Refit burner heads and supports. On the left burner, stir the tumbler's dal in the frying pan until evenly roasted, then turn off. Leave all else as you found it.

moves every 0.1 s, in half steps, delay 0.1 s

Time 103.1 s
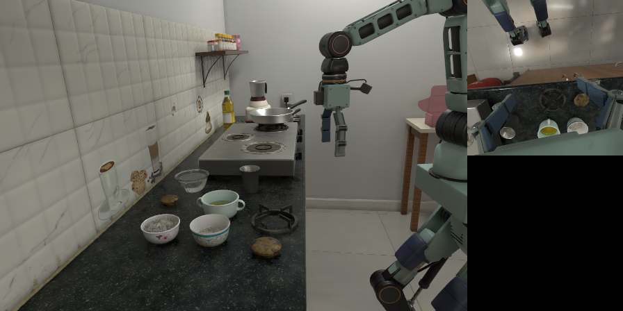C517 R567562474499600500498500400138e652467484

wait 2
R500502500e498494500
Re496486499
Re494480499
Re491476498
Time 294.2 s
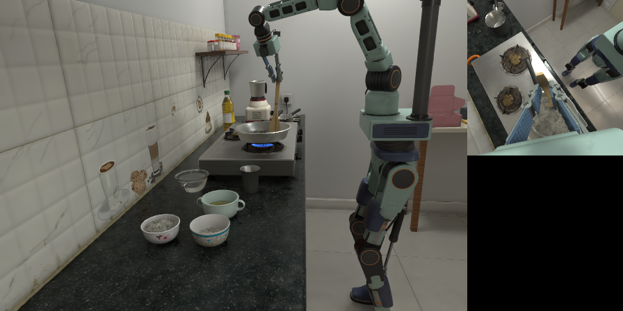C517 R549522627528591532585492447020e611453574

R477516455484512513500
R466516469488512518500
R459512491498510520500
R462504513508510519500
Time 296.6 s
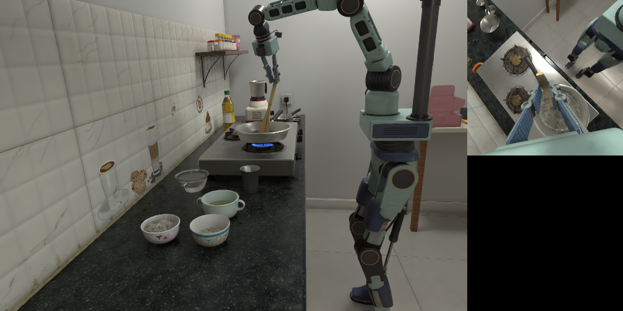C517 R545522629523591534577504436020e610454573

R448510510503490518500
R447516492495490519500
R451520475488488518500
R463520463482488514500
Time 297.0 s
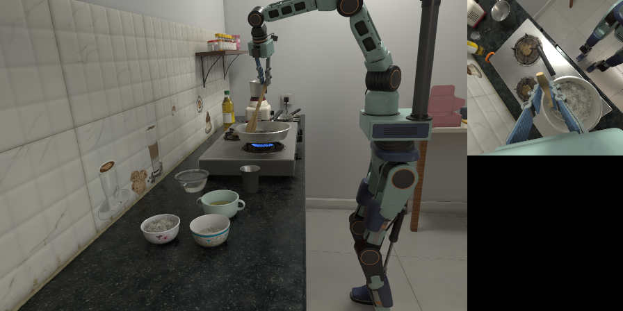C517 R534524630508593535580515442020e610454574

R482516456481488506500e507494506
R499516451478488500500
R515512453479488491500
R529506460481488486500
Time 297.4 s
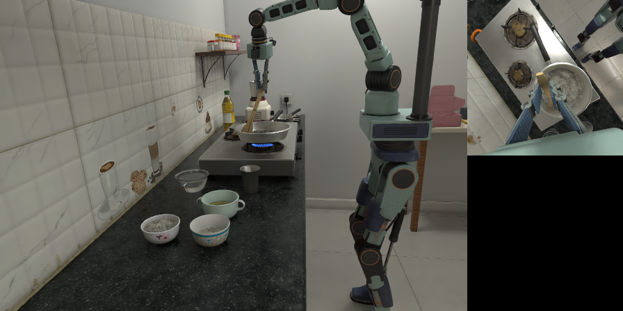C517 R531528620503598521585509447020e611452576

R537500474486490482500
R548496485491490478500
R548490502499488477500
R547488515504488479500
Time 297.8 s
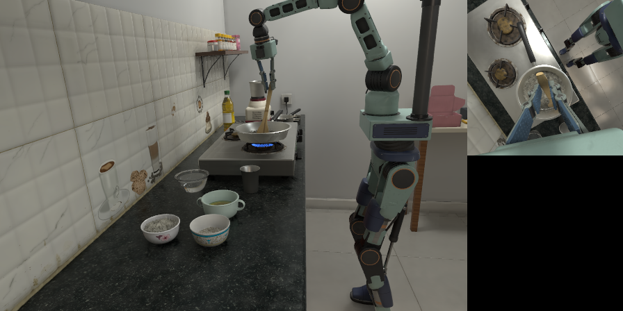C517 R540528615516598514589492455020e612451578

R540484529510490481500
R532482541515490483500e494506490
R518480549518488486500
R507482549520488492500
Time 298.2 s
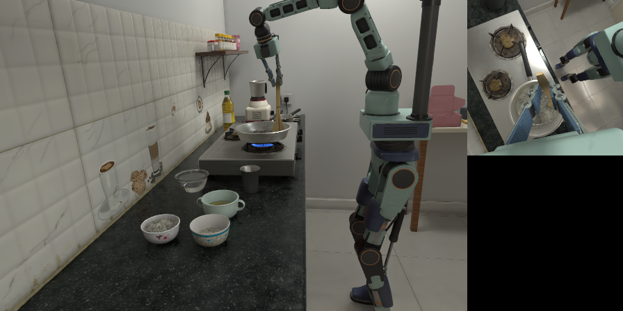C517 R548524622527594523591484461020e612451578

R494482554523488497500
R483484553521488504500
R471488546519488510500
R465490540518490512500
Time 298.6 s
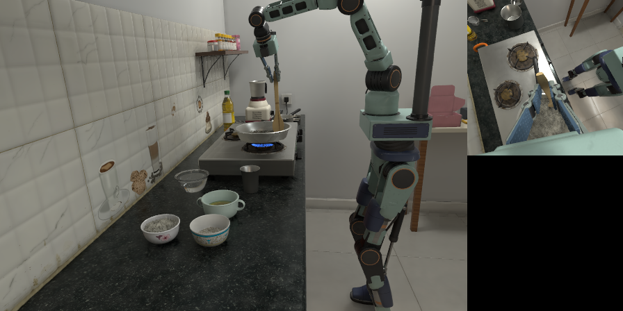C517 R546521633524589540594489467020e611452577

R455494533513490516500
R447498524508488520500
R444502510505488522500e503500497
R445504497500488522500e503500497
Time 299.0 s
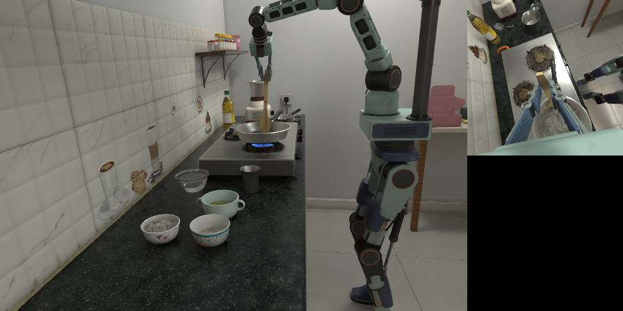C517 R536520640510587548597503474020e611452577

R444508484493488520500e503498503
R449512476488488518500
R459514467485488515500
R467516457481488512500
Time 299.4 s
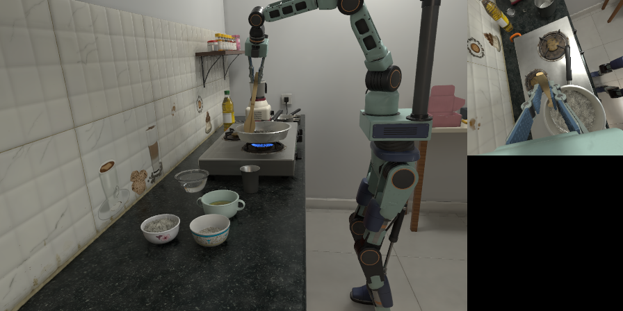C517 R524522636494590544597515482020e611452577

R480518452479488506500
R495518450478488498500
R512516454481488490500
R526512463485490485500
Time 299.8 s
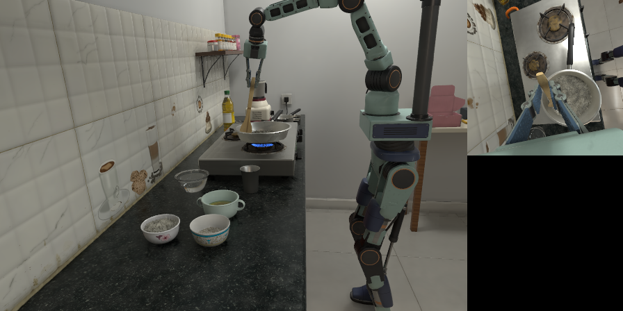C517 R521525626489595529598515488020e613451580

R538506478490490480500
R545498493495488478500
R544492512504490479500
R539488527511490480500
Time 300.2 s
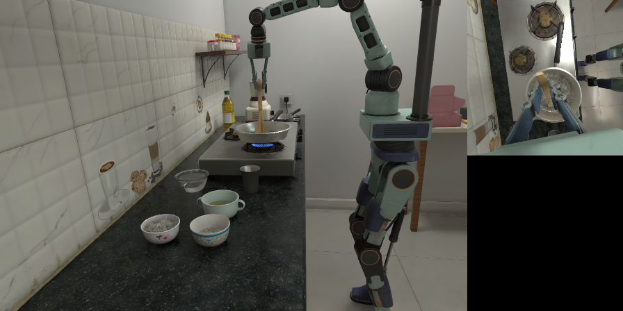C517 R530526622501597523600500496020e613450582

R525484540517490484500e494504490
R506482547520490492500e493506488
R484482545520490502500e496504491
R466484538517490510500
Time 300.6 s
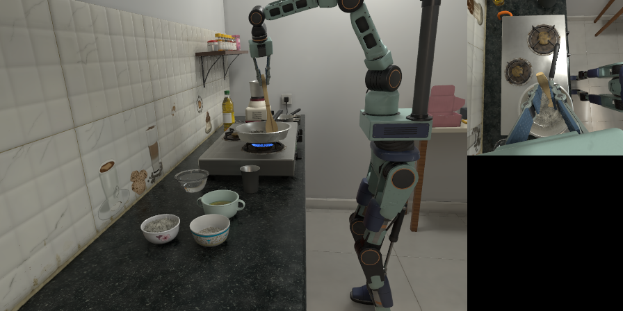C517 R533523631507593536600491503020e612450581

R456492518509490516500
R452500498499490518500
R474506478491490510500
R497510471488490498500
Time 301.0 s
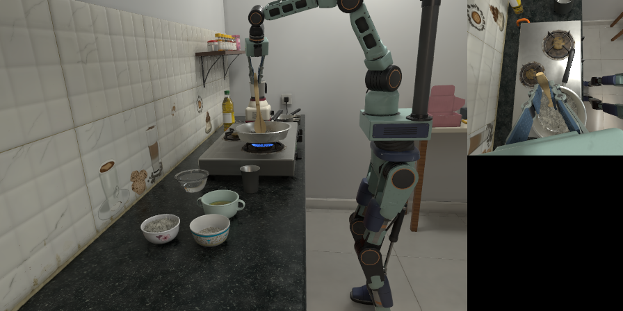C517 R524521633495592540600502510020e612451581

R505508481492494497500
R501502493495498498500
hold
hold
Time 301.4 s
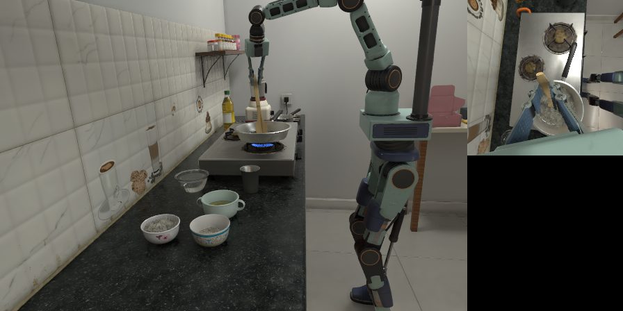C517 R525523630495594535599501514020e613450582

hold
R502500499
hold
hold
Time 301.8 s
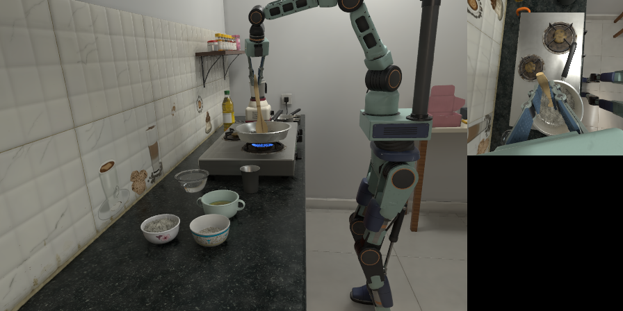C517 R525523630495594534599500514020e612450582

hold
hold
hold
hold
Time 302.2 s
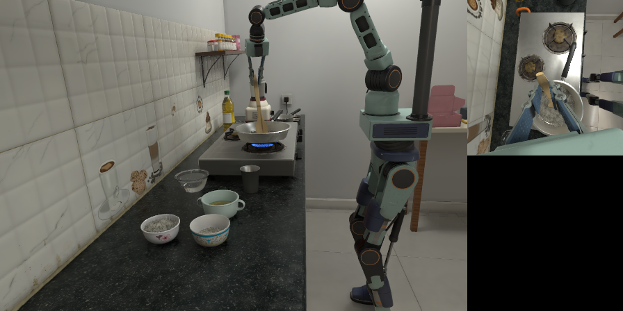C517 R525523630495594534599500513020e613450582

R489494515510496504500
R482488531518492506500
R497488534516490498500
R517492530514490488500
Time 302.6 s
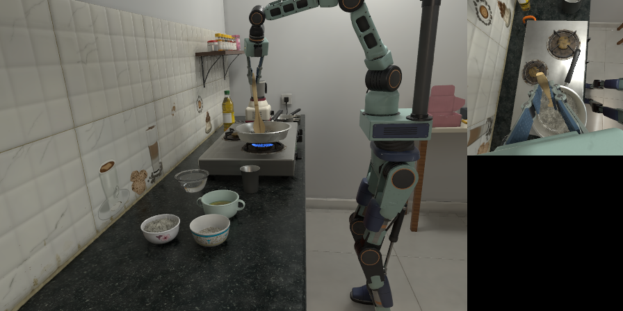C517 R523521634492591541598501517020e613450581

R532500515508490482500
R539506495498492479500
R538512476489492479500
R529518464482492483500
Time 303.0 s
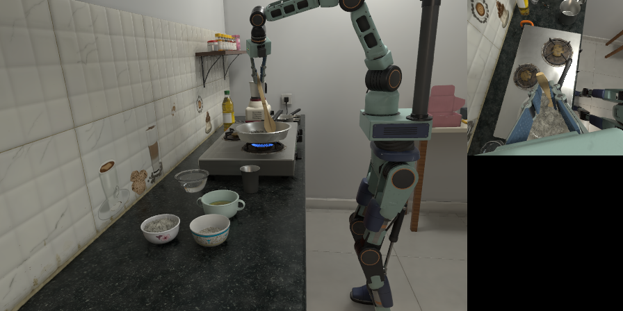C517 R530522635501590544596488524020e613450581

R513522453478494489500e499500503
R501522445477494496500e497502503
R484520444476492504500e500500506
R470518448476492510500
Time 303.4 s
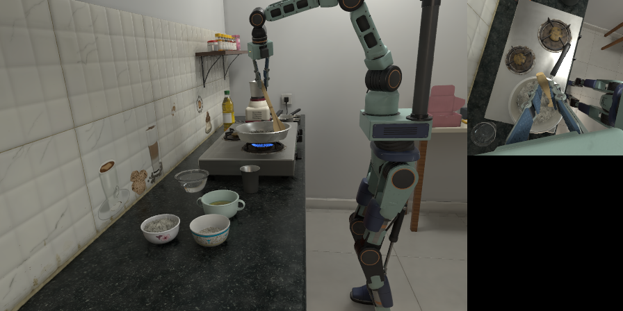C517 R532526625504596529594486532020e613450582

R457512457481492516500
R447506466485492521500
R440498479491492525500
R438490495498494527500
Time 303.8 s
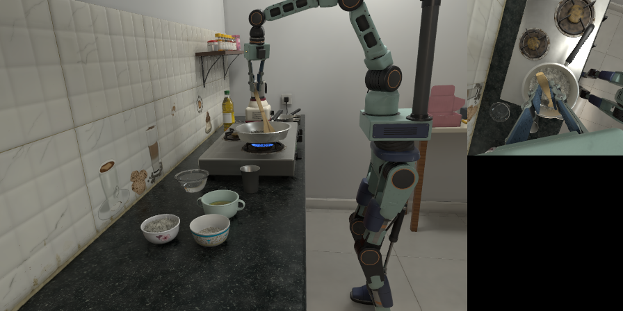C517 R522528616491598516592503538020e613449584

R439484510504492526500
R444480523512492523500
R456478535516492519500
R465478542521492515500
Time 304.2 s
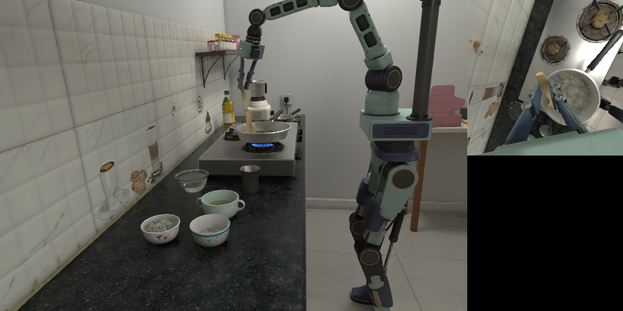C517 R509525619473594520588516544020e613449585

R480478545523492508500
R490480545525492503500e498504486
R503484544524492496500
R514490540522494491500
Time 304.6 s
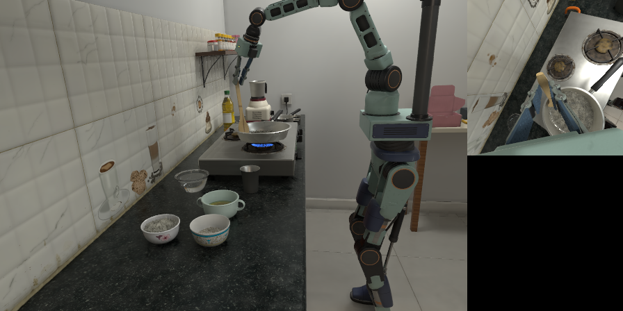C517 R505520629466588534585512552020e613449584

R524494533518494486500
R530498526514492481500
R538504515511492478500
R542510502504492477500
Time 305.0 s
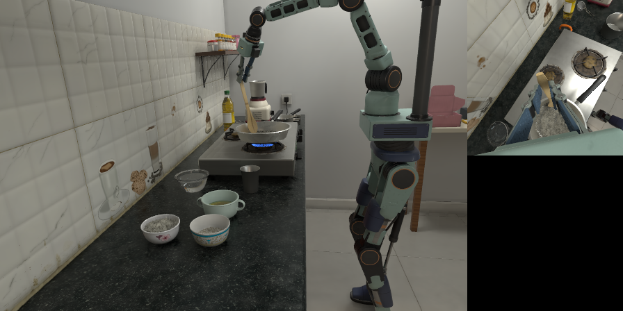C517 R511519635474586543582496557020e613450583

R543514489496492476500
R539516480493492477500
R535518469487494479500
R530522457482494482500
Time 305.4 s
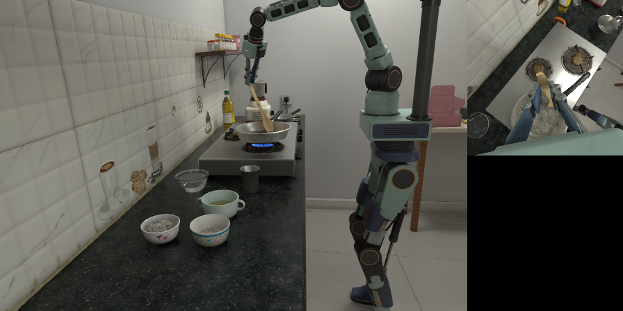C517 R520523633486591540576484562020e614449584

R518520449478492489500
R505518444475492497500
R485512443476492504500e500498504
R466506449479492511500e496500502
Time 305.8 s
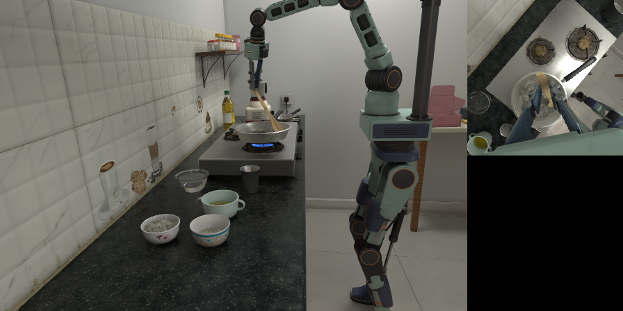C517 R523527621490597524572490569020e614448586

R449498460484492519500
R443488476490492523500
R441480494499492524500
R444478510505492524500
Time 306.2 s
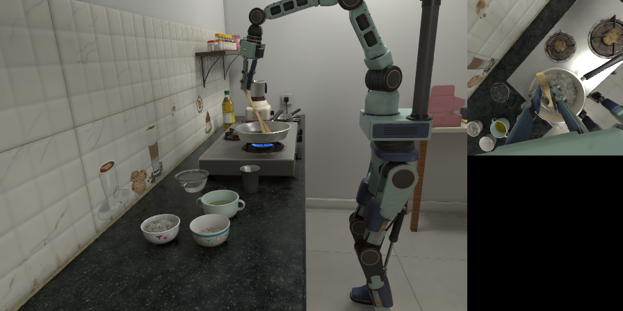C517 R512525614476596513568507573020e614448587

R454478525513492521500
R469480536519490514500
R490486539521490504500
R508494536521492494500
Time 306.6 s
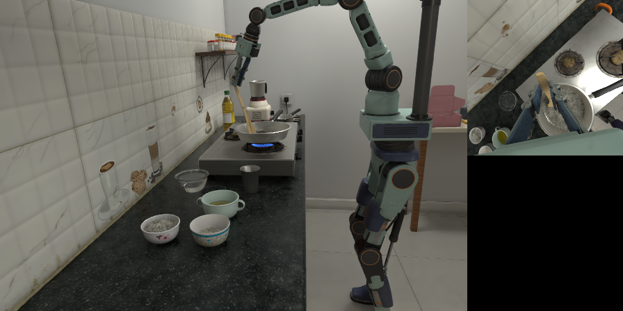C517 R503521620464591521561507579020e614448587

R525502520514492486500
R533510502504490483500
R520510479494490490500
R499506466487492499500
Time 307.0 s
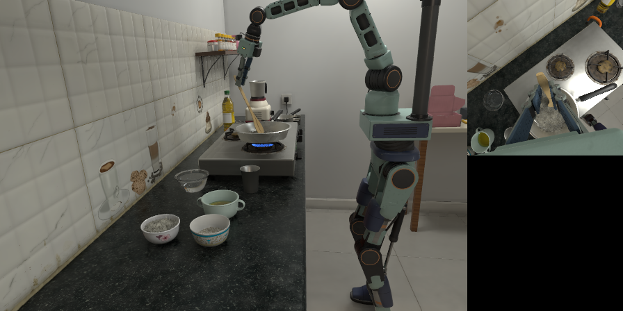C517 R508522623470592525556495583020e614448587

R491502473
R495500489496498500500
hold
hold
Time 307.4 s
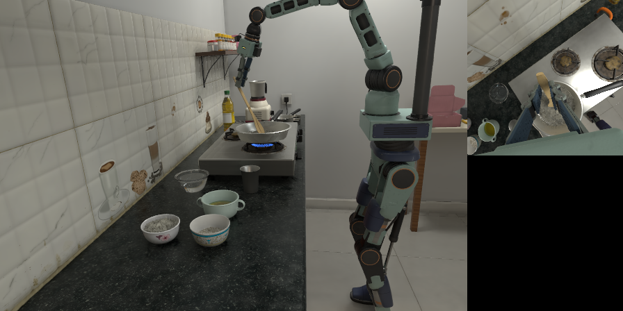C517 R507523618470593519553500585020e614448588

hold
hold
hold
R504500500
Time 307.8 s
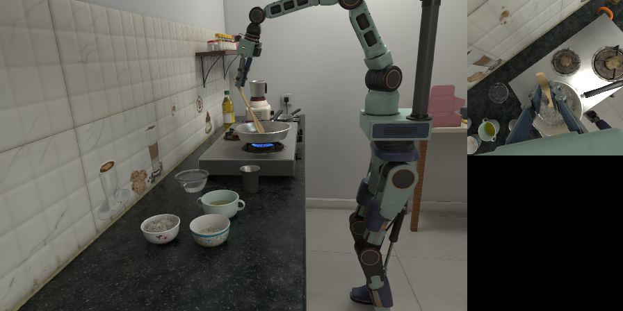C517 R507523618470593519553500585020e614448588

R524508501499504492500e500502494
R544514506499508483500e496504491
R540508525508510482500
R526500543517510489500
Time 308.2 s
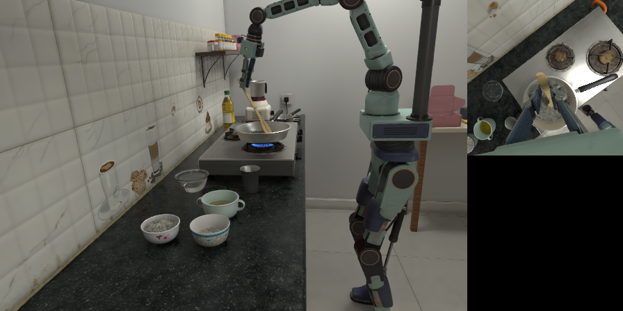C517 R513524619477595520556496582020e615448587

R503490550520508501500
R483484548519508510500
R468482539516508517500
R460484525508508520500
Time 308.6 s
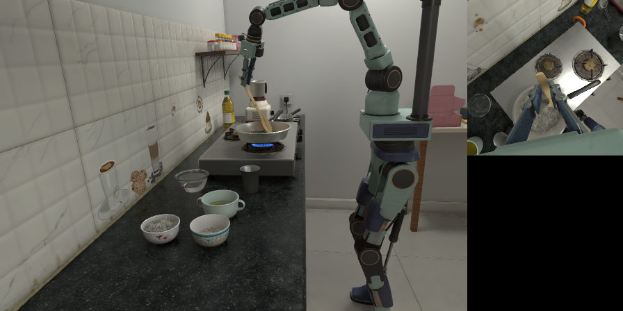C517 R513522630478591534562486577020e614449585

R460484508503508523500
R461488494496508523500
R466494479489508520500
R471500471483508518500
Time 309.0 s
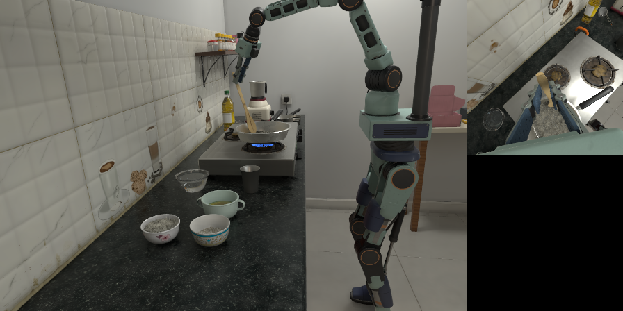C517 R504519630465587536568497573020e613449585

R481504464479508513500
R494510459477506507500
R506514456477506501500
R516518459476508495500
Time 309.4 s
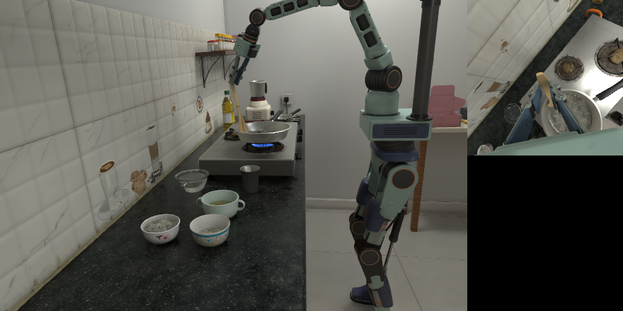C517 R501521622460588524572514568020e614449586

R529520460478508488500e497502499
R539522464481508484500
R549522471487506479500
R556520484492506475500
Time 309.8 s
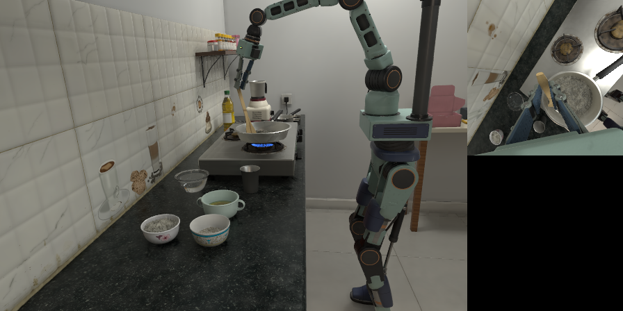C517 R508525614470594513577517561020e614448586

R561516501498508473500
R561510516505508474500
R556502531512508476500
R549496540516508481500
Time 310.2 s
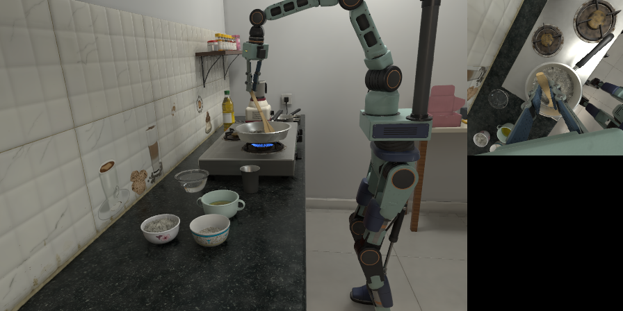C517 R521528615488598514582502557020e614448586

R536490550520508485500
R523484557524508490500
R507480560525508498500e495504483
R493478557526508505500
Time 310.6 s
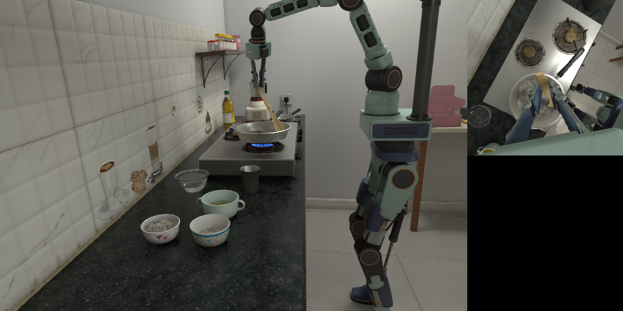C517 R528526627498595530585486551020e614449585

R480478547522506512500
R471480540519506516500
R465482531515508520500
R461486520509508522500
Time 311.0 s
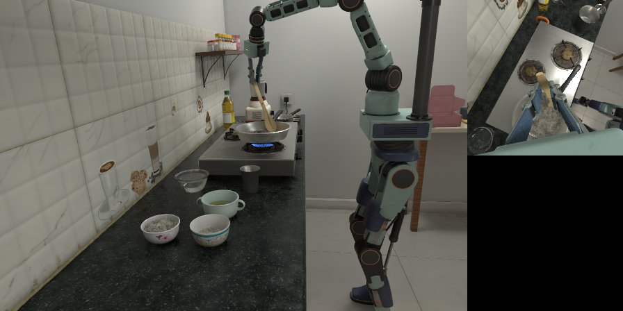C517 R523521637492589544589487544020e613450582

R459490506501508523500
R460496493496508523500
R469502478489508520500
R479508465483506516500
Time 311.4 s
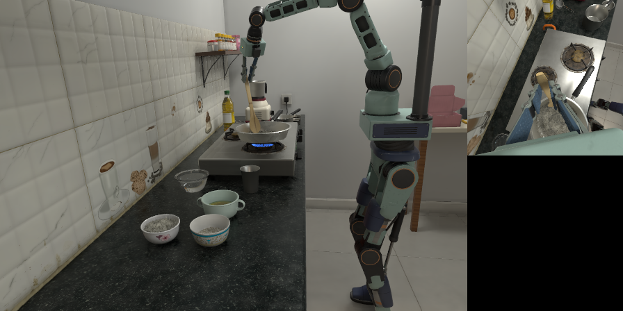C517 R515520637480587545593502538020e612450582

R492510460480508508500
R503514455477508501500
R518520454476508495500
R533520460480508489500
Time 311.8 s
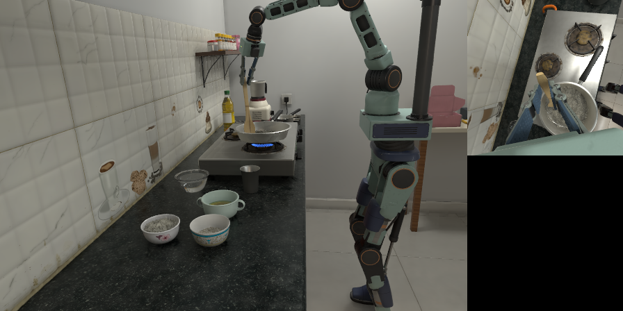C517 R514522628478592532594511531020e613449583

R549516471486508482500
R557510485493508477500e498504494
R556500510502510478500
R547492530512510482500
